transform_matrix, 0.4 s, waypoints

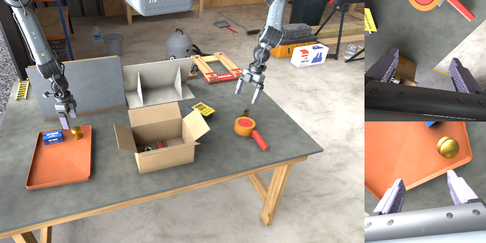R 127 -532 165, 0 0 -100, -87 49 0, 78. L 414 260 268, 6 -25 -97, 97 23 0, 94. Base. Camera 1311 -503 999, -71 34 -62, 42 91 1
right matrix: -0.491 -0.871 -0.002 0.127 -0.871 0.491 0.002 -0.532 -0.001 0.002 -1.000 0.165; gripper: 0.078
left matrix: -0.220 0.974 0.055 0.414 0.941 0.227 -0.252 0.260 -0.258 -0.003 -0.966 0.268; gripper: 0.094
base: 0.000 0.000 0.000

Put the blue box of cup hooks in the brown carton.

right matrix: -0.103 -0.995 0.003 0.037 -0.995 0.103 0.000 -0.636 0.000 -0.003 -1.000 0.097
left matrix: -0.220 0.974 0.056 0.414 0.941 0.226 -0.252 0.260 -0.258 -0.003 -0.966 0.268
